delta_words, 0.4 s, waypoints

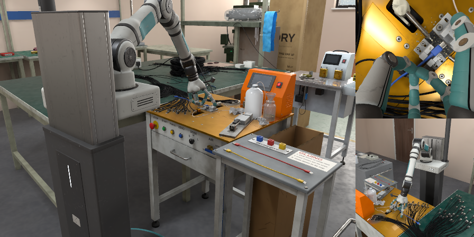R 127 480 1594, 30 95 4, -83 28 -48, 0, tips 0 -7 135, 89 -29 145, 6 5 135, -6 6 136, -89 -29 145. Base. Camera 1277, 0 33 94, 100 1 0

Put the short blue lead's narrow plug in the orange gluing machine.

R left 1 down 4 near 1 tipleft 1 open 1t500508493i500500500m494494494r506494494l500500500 B499500500
